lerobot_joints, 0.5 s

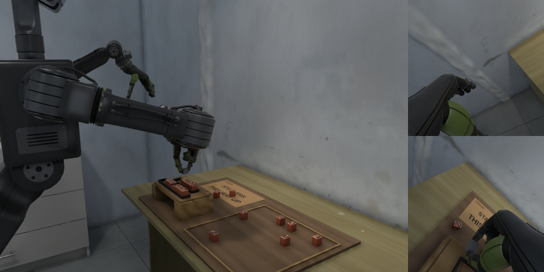R joints 73 16 -89 101 39 -82 81, 473 37 113, -4 1 -100, 99 13 -4, 8, tips 15 31 124, 15 64 125, 7 44 63, -10 42 56, -22 42 51. L joints 84 79 -56 106 78 -85 30, 461 419 354, -1 0 -100, -100 -9 1, 96, tips 15 12 123, 21 -106 124, 4 -106 125, -13 -107 122, -28 -104 102. Torso joints 406. Base. Camera -34 -952 462, 50 84 -20, 86 -52 -1
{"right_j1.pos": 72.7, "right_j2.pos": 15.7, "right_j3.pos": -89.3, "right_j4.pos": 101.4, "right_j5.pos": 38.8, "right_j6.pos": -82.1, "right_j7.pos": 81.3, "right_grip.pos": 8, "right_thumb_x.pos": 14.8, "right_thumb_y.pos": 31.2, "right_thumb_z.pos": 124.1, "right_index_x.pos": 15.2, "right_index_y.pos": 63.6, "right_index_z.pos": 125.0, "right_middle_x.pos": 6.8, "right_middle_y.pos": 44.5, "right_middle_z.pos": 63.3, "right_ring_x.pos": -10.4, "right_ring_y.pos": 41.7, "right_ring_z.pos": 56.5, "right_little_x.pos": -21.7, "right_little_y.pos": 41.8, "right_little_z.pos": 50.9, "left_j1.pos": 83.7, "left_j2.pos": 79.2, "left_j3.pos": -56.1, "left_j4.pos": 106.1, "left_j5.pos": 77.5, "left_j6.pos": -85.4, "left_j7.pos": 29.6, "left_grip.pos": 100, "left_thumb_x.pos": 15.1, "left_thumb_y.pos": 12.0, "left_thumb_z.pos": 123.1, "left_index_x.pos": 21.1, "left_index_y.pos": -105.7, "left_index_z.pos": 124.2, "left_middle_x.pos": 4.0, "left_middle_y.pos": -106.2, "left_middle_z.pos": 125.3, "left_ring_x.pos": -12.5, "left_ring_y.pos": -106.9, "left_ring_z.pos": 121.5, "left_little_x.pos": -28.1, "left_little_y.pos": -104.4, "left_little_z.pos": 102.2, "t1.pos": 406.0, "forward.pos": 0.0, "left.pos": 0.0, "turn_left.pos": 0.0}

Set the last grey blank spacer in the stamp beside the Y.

{"right_j1.pos": 71.0, "right_j2.pos": 16.6, "right_j3.pos": -88.7, "right_j4.pos": 115.2, "right_j5.pos": 40.7, "right_j6.pos": -96.4, "right_j7.pos": 94.0, "right_grip.pos": 0, "right_thumb_x.pos": 15.2, "right_thumb_y.pos": 40.1, "right_thumb_z.pos": 121.9, "right_index_x.pos": 16.3, "right_index_y.pos": 55.4, "right_index_z.pos": 122.7, "right_middle_x.pos": 6.8, "right_middle_y.pos": 44.7, "right_middle_z.pos": 63.2, "right_ring_x.pos": -10.4, "right_ring_y.pos": 43.7, "right_ring_z.pos": 55.4, "right_little_x.pos": -21.4, "right_little_y.pos": 41.9, "right_little_z.pos": 51.5, "left_j1.pos": 83.7, "left_j2.pos": 79.1, "left_j3.pos": -56.2, "left_j4.pos": 106.0, "left_j5.pos": 77.4, "left_j6.pos": -85.3, "left_j7.pos": 29.6, "left_grip.pos": 100, "left_thumb_x.pos": 15.1, "left_thumb_y.pos": 12.0, "left_thumb_z.pos": 123.1, "left_index_x.pos": 21.1, "left_index_y.pos": -105.6, "left_index_z.pos": 124.2, "left_middle_x.pos": 4.0, "left_middle_y.pos": -106.2, "left_middle_z.pos": 125.3, "left_ring_x.pos": -12.5, "left_ring_y.pos": -106.9, "left_ring_z.pos": 121.5, "left_little_x.pos": -28.1, "left_little_y.pos": -104.4, "left_little_z.pos": 102.2, "t1.pos": 406.4, "forward.pos": 0.0, "left.pos": 0.0, "turn_left.pos": 0.0}
